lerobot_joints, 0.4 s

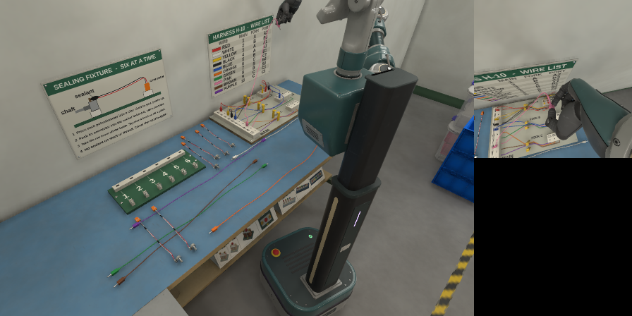R joints 113 37 -90 64 103 -83 55, 655 -150 1189, -21 50 -84, 91 -22 -36, 0, tips 18 35 107, 19 56 109, 6 45 62, -10 43 55, -22 42 51. Torso joints 661. Base. Camera -539 655 1608, 68 -33 -65, -45 -89 -1
{"j1.pos": 112.9, "j2.pos": 37.4, "j3.pos": -89.8, "j4.pos": 63.7, "j5.pos": 103.4, "j6.pos": -83.1, "j7.pos": 55.0, "grip.pos": 0, "thumb_x.pos": 18.3, "thumb_y.pos": 35.3, "thumb_z.pos": 106.5, "index_x.pos": 18.6, "index_y.pos": 55.6, "index_z.pos": 108.6, "middle_x.pos": 6.1, "middle_y.pos": 44.8, "middle_z.pos": 61.9, "ring_x.pos": -10.5, "ring_y.pos": 43.2, "ring_z.pos": 55.4, "little_x.pos": -22.0, "little_y.pos": 42.0, "little_z.pos": 50.6, "t1.pos": 660.8, "forward.pos": 0.0, "left.pos": 0.0, "turn_left.pos": 0.0}

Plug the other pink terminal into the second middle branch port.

{"j1.pos": 116.3, "j2.pos": 48.3, "j3.pos": -89.9, "j4.pos": 77.1, "j5.pos": 105.0, "j6.pos": -85.6, "j7.pos": 58.0, "grip.pos": 0, "thumb_x.pos": 19.3, "thumb_y.pos": 54.3, "thumb_z.pos": 94.5, "index_x.pos": 22.7, "index_y.pos": 38.6, "index_z.pos": 95.6, "middle_x.pos": 6.1, "middle_y.pos": 45.8, "middle_z.pos": 61.9, "ring_x.pos": -10.8, "ring_y.pos": 43.6, "ring_z.pos": 55.7, "little_x.pos": -22.1, "little_y.pos": 41.9, "little_z.pos": 51.0, "t1.pos": 660.6, "forward.pos": 0.0, "left.pos": 0.0, "turn_left.pos": 0.0}
